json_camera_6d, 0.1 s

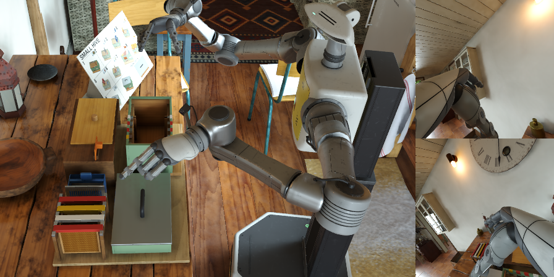R -155 -304 1661, 5 90 -44, -96 -7 -27, 104, tips 9 -10 133, 25 112 135, 7 113 135, -11 113 131. L -164 81 1151, -74 64 20, 29 3 96, 73, tips 9 10 133, 17 -111 135, 7 -47 80, -11 -44 71. Base. Camera 1379, 6 -74 -67
{"right": {"position": [-0.155, -0.304, 1.661], "rotation": [0.273, -0.437, -0.857, -0.961, -0.074, -0.268], "gripper": 0.104, "thumb": [0.009, -0.010, 0.133], "index": [0.025, 0.112, 0.135], "middle": [0.007, 0.113, 0.135], "ring": [-0.011, 0.113, 0.131]}, "left": {"position": [-0.164, 0.081, 1.151], "rotation": [-0.605, -0.769, 0.208, 0.287, 0.033, 0.957], "gripper": 0.073, "thumb": [0.009, 0.010, 0.133], "index": [0.017, -0.111, 0.135], "middle": [0.007, -0.047, 0.080], "ring": [-0.011, -0.044, 0.071]}, "base": [0.000, 0.000, 0.000]}

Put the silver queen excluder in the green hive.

{"right": {"position": [-0.155, -0.304, 1.661], "rotation": [0.273, -0.437, -0.857, -0.960, -0.074, -0.268], "gripper": 0.104, "thumb": [0.009, -0.010, 0.133], "index": [0.025, 0.112, 0.135], "middle": [0.007, 0.113, 0.135], "ring": [-0.011, 0.113, 0.131]}, "left": {"position": [-0.167, 0.083, 1.160], "rotation": [-0.599, -0.776, 0.198, 0.295, 0.016, 0.955], "gripper": 0.073, "thumb": [0.009, 0.010, 0.133], "index": [0.017, -0.113, 0.135], "middle": [0.006, -0.047, 0.080], "ring": [-0.011, -0.044, 0.071]}, "base": [0.000, 0.000, 0.000]}
